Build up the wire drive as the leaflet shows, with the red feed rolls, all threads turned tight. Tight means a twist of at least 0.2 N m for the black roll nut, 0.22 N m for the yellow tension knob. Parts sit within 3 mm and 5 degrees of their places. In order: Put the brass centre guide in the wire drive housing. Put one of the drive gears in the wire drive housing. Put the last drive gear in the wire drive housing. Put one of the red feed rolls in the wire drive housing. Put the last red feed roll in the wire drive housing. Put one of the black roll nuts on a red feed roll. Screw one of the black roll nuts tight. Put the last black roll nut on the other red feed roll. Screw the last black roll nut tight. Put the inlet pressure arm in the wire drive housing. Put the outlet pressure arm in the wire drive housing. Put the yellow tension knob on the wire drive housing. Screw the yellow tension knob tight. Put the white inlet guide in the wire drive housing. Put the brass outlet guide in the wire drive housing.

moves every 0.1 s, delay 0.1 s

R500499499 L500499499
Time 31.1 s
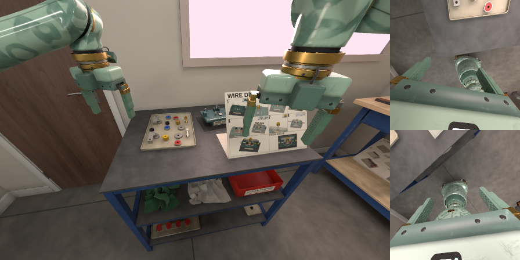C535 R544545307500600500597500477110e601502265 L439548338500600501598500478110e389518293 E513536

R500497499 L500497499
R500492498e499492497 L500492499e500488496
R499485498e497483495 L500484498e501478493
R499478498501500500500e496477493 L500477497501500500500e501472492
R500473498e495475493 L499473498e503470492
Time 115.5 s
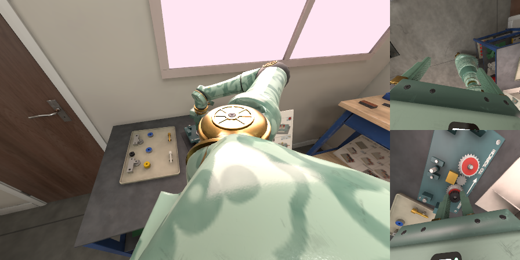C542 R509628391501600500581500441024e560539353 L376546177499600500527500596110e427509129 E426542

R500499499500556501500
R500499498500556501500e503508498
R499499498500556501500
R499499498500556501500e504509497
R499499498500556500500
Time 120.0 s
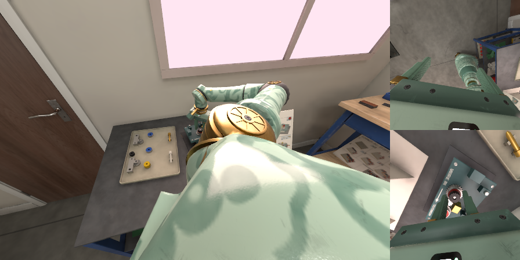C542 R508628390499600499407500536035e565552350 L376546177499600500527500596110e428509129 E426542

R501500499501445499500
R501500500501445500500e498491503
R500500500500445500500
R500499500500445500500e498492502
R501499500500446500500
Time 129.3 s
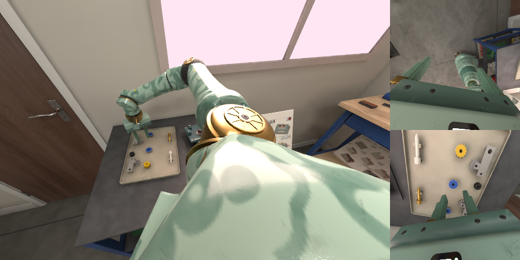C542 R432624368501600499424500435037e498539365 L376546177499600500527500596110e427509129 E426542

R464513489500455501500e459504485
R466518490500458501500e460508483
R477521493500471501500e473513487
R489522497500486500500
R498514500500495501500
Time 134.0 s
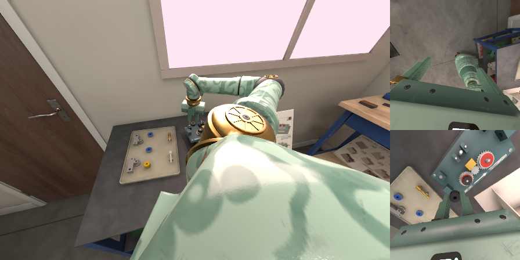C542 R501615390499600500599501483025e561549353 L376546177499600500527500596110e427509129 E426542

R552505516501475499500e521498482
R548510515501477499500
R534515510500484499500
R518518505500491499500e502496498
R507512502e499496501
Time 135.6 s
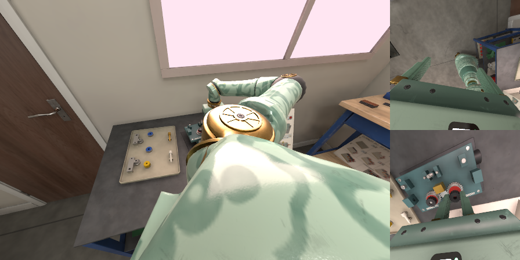C542 R525623397500600500597500522025e570545345 L377545177499600500527500596110e428508129 E426542

R500506500
hold
R500501499
hold
hold
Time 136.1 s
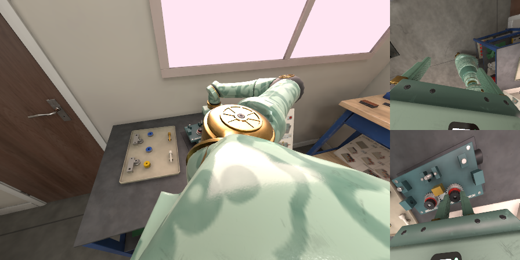C542 R525626397500600501598500522025e570546346 L377545177499600500527500596110e428508129 E426542

R500501500500523501500e501507499
R500501500500546501500
R500501500500557501500e502513497
R500500501500557501500e502515495
R500500501500557501500
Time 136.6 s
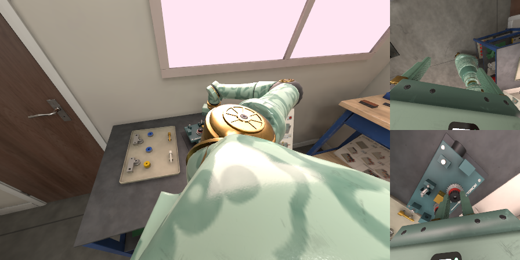C542 R525626397501600500592499461025e570548345 L377545177499600500527500596110e428508129 E426542

R500500501501557501500e501515496
R500500502501557501500
R501500502501558501500e501516495
R501500502501557501500
R501500502501557501500e500516495
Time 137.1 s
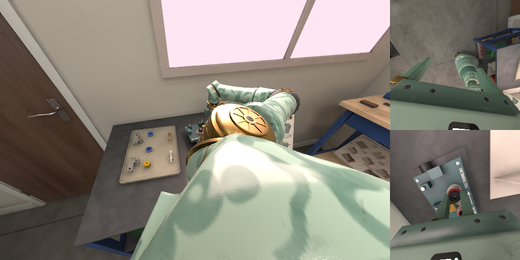C542 R525626397501600500513499401025e571556344 L377545177499600500527500596110e428508129 E426542

R502499503501557501500e500519493
R502499503501557501500
R502499502501558500500
R502499502501557500500e500503499
R503499502501557500500
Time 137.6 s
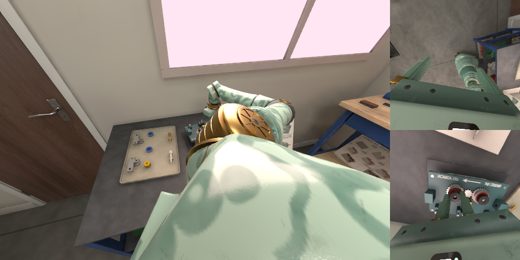C542 R525626397500600499421500439025e570564341 L377545177499600500527500596110e428508129 E426542

R503499502501553500500e500498501
R503499502501534500500
R503499502500513500500
hold
hold
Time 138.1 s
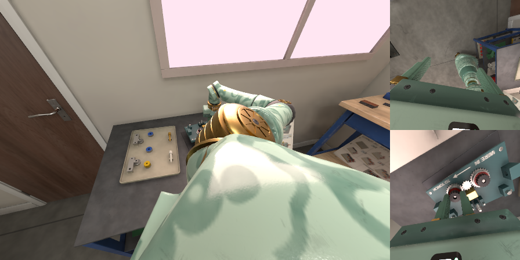C542 R525626397500600499400500495025e570564341 L377545177499600500527500596110e428508129 E426542

R503499502501500499510
hold
hold
hold
R500500500500496500500
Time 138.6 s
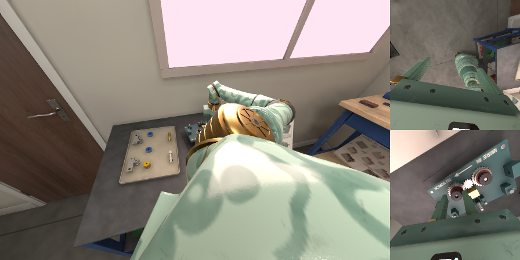C542 R526626397500600499400500496035e570564341 L377545177499600500527500596110e428509129 E426542

R499500499500479500500
R498500499500460500500e501490503
R498500499500450500500
R498500500500448500500e501485504
R499499500500448500500
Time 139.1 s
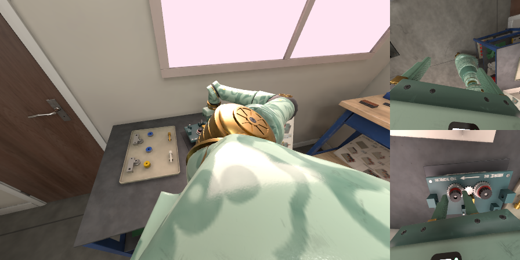C542 R525626397501600500419500441035e571560342 L377545177499600500527500596110e428508129 E426542

R500499500500448500500e500489503
R500500500500448500500
R500500501500448500500
R500500500500448500500e500487503
R500499500500449500500
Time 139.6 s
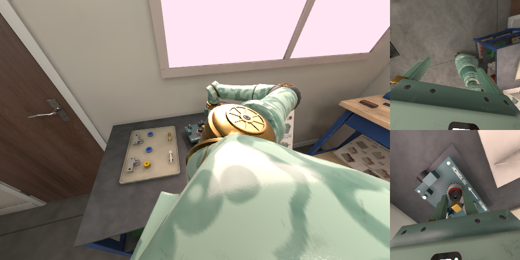C542 R525626397501600500501500400035e570552345 L377545177499600500527500596110e428509129 E426542

R500499500500449500500e500493502
R500499499500448500500
R500500499500448500500
R500500499500448500500e498491503
R500500500500448500500
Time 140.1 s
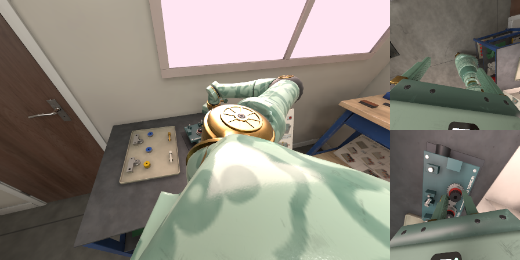C542 R525626397500600500582500442035e569546346 L377545177499600500527500596110e427509129 E426542

R501500500500451500500e499493501
R501499500500464500500
R500499499500478500500
R500499499500491500500
R500500499500497500465
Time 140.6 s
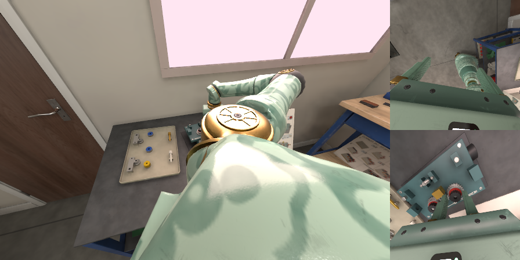C542 R525626397500600500600500504035e569542347 L377545177499600500527500596110e428508129 E426542

R500500500500500500500
hold
hold
R499500500500504500500
R499500500500523500500e502506498
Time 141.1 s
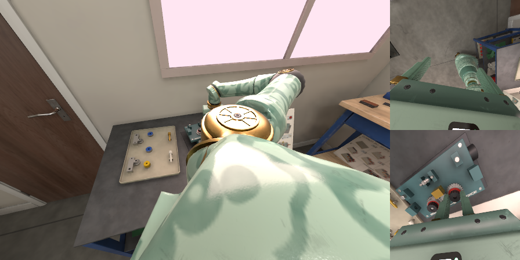C542 R525626397500600500600500504025e569542347 L377545177499600500527500596110e428508129 E426542

R499500501500543501500
R499500501500553501500e501510499
R499500501500556500500
R499500501500556501500e502512497
R499500501501556501500
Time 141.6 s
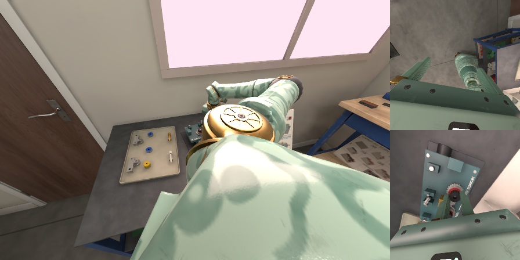C542 R525627397501600500572500431025e569546346 L377546177499600500527500596110e427509129 E426542

R499500501501556501500e503514497
R500500501500556501500e501515496
R500500501500556501500
R500500501501556500500e501514496
R500500501501556500500
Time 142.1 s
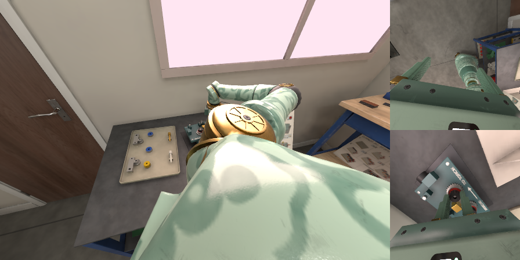C542 R525626397501600500480500402025e570552345 L377545177499600500527500596110e428508129 E426542

R500500501501556501500e501516495
R500500501501556501500
R500499500500556500500e499518495
R500499500500556500500
R500499500500555501500
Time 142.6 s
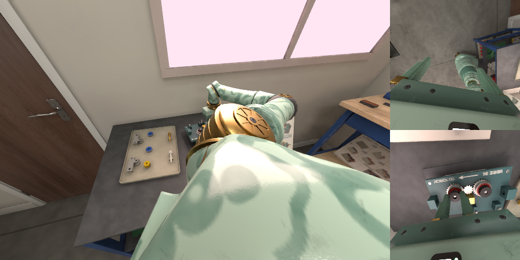C542 R525626397501600499406501466025e570560342 L377545177499600500527500596110e428508129 E426542

R500500499501555501500
R500500499501555500500e500505498
R499500498500555501500e501500499
R499500498499551501500
R499500498499532501500e500500500
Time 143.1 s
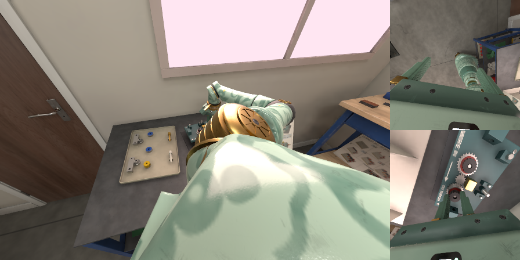C542 R525626397500600500421500561025e570564341 L377545177499600500527500596110e428509129 E426542

hold
R499500498500502500500
hold
hold
R499500498499499501510
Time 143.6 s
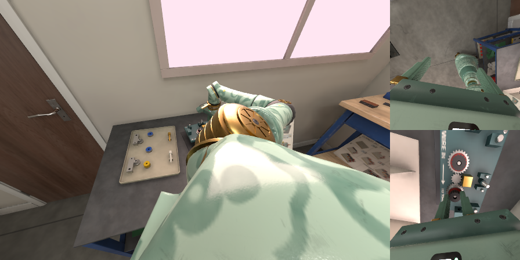C542 R525626397500600500435500576025e570564341 L377545177499600500527500596110e428508129 E426542

hold
hold
R500499500500500500500
R501499500500496500500
R501500501500478500500
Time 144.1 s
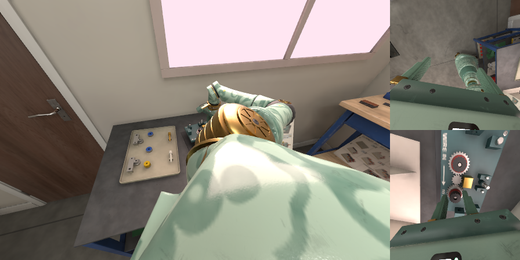C542 R525626396500600499434500575035e570564341 L377545177499600500527500596110e428508129 E426542

R501500502500457500500e501487504
R501500502500447499500
R501499501500445499500e500485505
R500499500500445500500
R500500500500445500500e501488502
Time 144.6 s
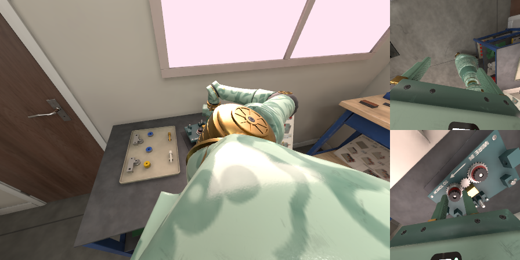C542 R525626397501600499400501504035e570558343 L377545177499600500527500596110e428509129 E426542

R500500500500445500500
R500500500500446500500
R500500501500446500500e500489502
R500499500500445500500
R500499500500445500500e499490502
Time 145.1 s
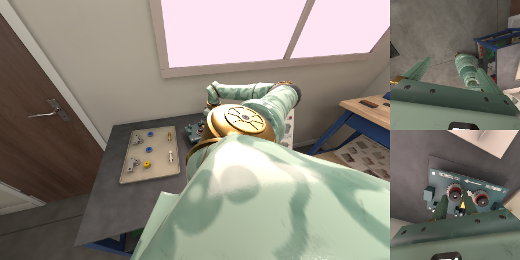C542 R525627397501600500443500418035e570550345 L377545177499600500527500596110e428508129 E426542

R500500500500445500500
R500500500500445500500e498491503
R500499500500445500500
R500500499500446500500e499492501
R500500499500446500500
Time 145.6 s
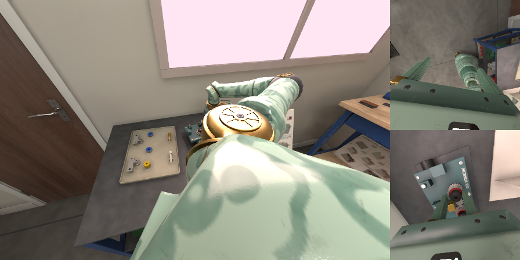C542 R525627397500600501539500408035e569545347 L377545177499600500527500596110e428509129 E426542

R500500499500445500500e499492501
R500499499500445500500
R501500499500445500500e498493502
R501500499500448500500
R500500500500462500500
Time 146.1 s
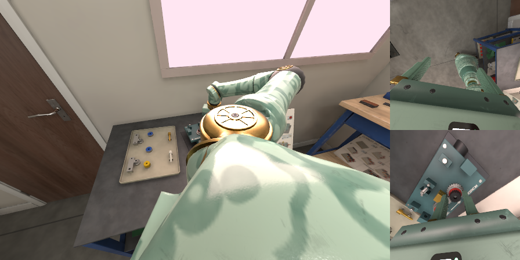C542 R525626397499600501599501483035e568540348 L377545177499600500527500596110e428508129 E426542

R500499500500478500500e499499501
R500499500500491500500
R500500499500497500465
hold
hold
